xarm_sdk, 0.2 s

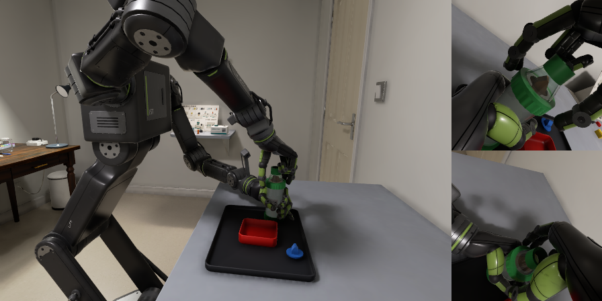R 478 -106 120, 0 -1 -100, 78 63 -1, 69, tips 15 5 125, 24 89 125, 6 89 126, -10 40 66, -21 39 60. L 490 -149 62, 10 -98 -15, -99 -10 0, 1, tips 14 -31 121, 20 -48 123, 4 -46 121, -12 -48 122, -28 -85 110. Base. Camera 435 -788 345, -13 97 -20, 99 14 0
right.set_servo_cartesian([478.2, -106.3, 119.7, -179.5, 0.2, 128.7])
right.set_gripper_position(608)
right.move_thumb(14.9, 5.2, 124.5)
right.move_index(24.0, 88.8, 125.5)
right.move_middle(6.1, 88.9, 125.5)
right.move_ring(-9.7, 40.3, 66.0)
right.move_little(-21.0, 38.7, 59.9)
left.set_servo_cartesian([489.7, -149.1, 61.9, -179.8, -81.2, -84.2])
left.set_gripper_position(8)
left.move_thumb(14.5, -31.2, 121.0)
left.move_index(19.6, -48.1, 123.1)
left.move_middle(4.4, -46.1, 121.3)
left.move_ring(-12.0, -48.0, 121.9)
left.move_little(-27.5, -84.6, 109.6)
base.move(0.0, 0.0, 0.0)

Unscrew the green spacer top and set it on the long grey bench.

right.set_servo_cartesian([479.2, -106.0, 119.7, -179.8, 0.2, 114.5])
right.set_gripper_position(607)
right.move_thumb(15.0, 4.6, 124.5)
right.move_index(24.0, 89.1, 125.5)
right.move_ring(-9.8, 40.4, 65.8)
right.move_little(-21.1, 39.1, 59.7)
left.set_servo_cartesian([489.7, -149.2, 60.7, -180.3, -81.3, -83.7])
left.set_gripper_position(0)
left.move_thumb(14.6, -38.9, 119.6)
left.move_index(19.8, -36.2, 117.9)
left.move_middle(4.4, -46.5, 121.4)
left.move_ring(-12.0, -48.1, 122.0)
left.move_little(-27.5, -85.2, 109.5)
base.move(-0.1, -0.1, 0.0)
